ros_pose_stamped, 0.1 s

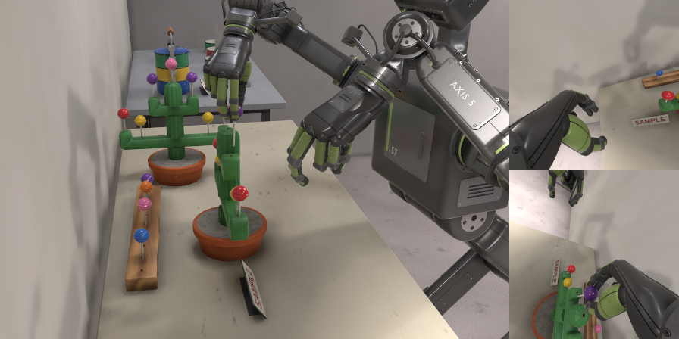R 462 -59 328, 1 -6 -100, 61 79 -4, 23, tips 15 25 125, 24 63 126, 7 63 126, -10 41 60, -22 40 55. L 422 244 319, 3 -18 -98, -99 -16 0, 49, tips 15 -15 124, 24 -79 125, 7 -79 126, -10 -40 66, -21 -39 60. Base. Camera 754 917 640, -30 -87 -40, -95 32 0
right_pose: {position: {x: 0.4619, y: -0.0593, z: 0.3278}, orientation: {x: 0.325, y: 0.945, z: -0.026, w: 0.016}}
right_gripper: {position: 0.0230}
right_thumb: {thumb_x: 0.0155, thumb_y: 0.0254, thumb_z: 0.1248}
right_index: {index_x: 0.0242, index_y: 0.0633, index_z: 0.1261}
right_middle: {middle_x: 0.0067, middle_y: 0.0634, middle_z: 0.1256}
right_ring: {ring_x: -0.0097, ring_y: 0.0409, ring_z: 0.0603}
right_little: {little_x: -0.0216, little_y: 0.0402, little_z: 0.0548}
left_pose: {position: {x: 0.4215, y: 0.2440, z: 0.3189}, orientation: {x: 0.760, y: -0.644, z: 0.068, w: 0.060}}
left_gripper: {position: 0.0487}
left_thumb: {thumb_x: 0.0151, thumb_y: -0.0149, thumb_z: 0.1244}
left_index: {index_x: 0.0236, index_y: -0.0786, index_z: 0.1251}
left_middle: {middle_x: 0.0068, middle_y: -0.0786, middle_z: 0.1256}
left_ring: {ring_x: -0.0097, ring_y: -0.0401, ring_z: 0.0660}
left_little: {little_x: -0.0214, little_y: -0.0391, little_z: 0.0596}
base: {forward: 0.0000, left: 0.0000, turn_left: 0.000}

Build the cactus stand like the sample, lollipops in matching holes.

right_pose: {position: {x: 0.4646, y: -0.0572, z: 0.3258}, orientation: {x: 0.325, y: 0.945, z: -0.028, w: 0.008}}
right_gripper: {position: 0.0081}
right_thumb: {thumb_x: 0.0165, thumb_y: 0.0315, thumb_z: 0.1237}
right_index: {index_x: 0.0234, index_y: 0.0586, index_z: 0.1249}
right_middle: {middle_x: 0.0065, middle_y: 0.0613, middle_z: 0.1242}
right_ring: {ring_x: -0.0098, ring_y: 0.0410, ring_z: 0.0600}
right_little: {little_x: -0.0213, little_y: 0.0403, little_z: 0.0549}
left_gripper: {position: 0.0491}
left_thumb: {thumb_x: 0.0152, thumb_y: -0.0146, thumb_z: 0.1245}
left_middle: {middle_x: 0.0068, middle_y: -0.0787, middle_z: 0.1257}
left_ring: {ring_x: -0.0097, ring_y: -0.0409, ring_z: 0.0659}
left_little: {little_x: -0.0210, little_y: -0.0392, little_z: 0.0592}
base: {forward: -0.0001, left: 0.0000, turn_left: 0.000}
